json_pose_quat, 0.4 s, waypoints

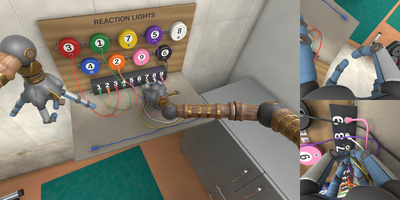R 874 -98 47, 94 0 -33, -23 71 -67, 1, tips 0 -11 179, 12 -1 180, -1 10 180, -9 0 179. L 678 366 234, 0 0 -100, -98 18 0, 19, tips 0 20 163, 144 0 159, 0 -19 163, -145 0 158. Base. Camera 169 184 821, 60 -24 -77, -33 -94 4
{"right": {"position": [0.874, -0.098, 0.047], "rotation": [0.535, -0.312, 0.753, -0.222], "gripper": 0.001, "thumb": [0.000, -0.011, 0.179], "index": [0.012, -0.001, 0.180], "middle": [-0.001, 0.010, 0.180], "ring": [-0.009, 0.000, 0.179]}, "left": {"position": [0.678, 0.366, 0.234], "rotation": [0.000, 0.640, -0.769, 0.000], "gripper": 0.019, "thumb": [0.000, 0.020, 0.163], "index": [0.144, 0.000, 0.159], "middle": [0.000, -0.019, 0.163], "ring": [-0.145, 0.000, 0.158]}, "base": [0.000, 0.000, 0.000]}

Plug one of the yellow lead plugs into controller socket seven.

{"right": {"position": [0.877, -0.099, 0.047], "gripper": 0.000, "thumb": [0.000, -0.005, 0.175], "index": [-0.001, 0.000, 0.173], "middle": [0.000, -0.001, 0.174], "ring": [-0.001, 0.000, 0.174]}, "left": {"gripper": 0.020, "index": [0.147, 0.000, 0.157], "middle": [0.000, -0.019, 0.162]}}
